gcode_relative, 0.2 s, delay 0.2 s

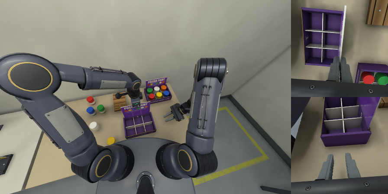R 324 -162 98, -16 73 -66, 98 22 0, 24. L 371 53 226, -1 0 -100, 98 21 -1, 2. Base. Head -1 55. Camera 45 -2 788, 57 -1 -82, -2 -100 0

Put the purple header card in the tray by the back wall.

T2 G91 G1 X1.1 Y0.4 Z-4.9 A0.0 B0.0 C0.0 S0.0
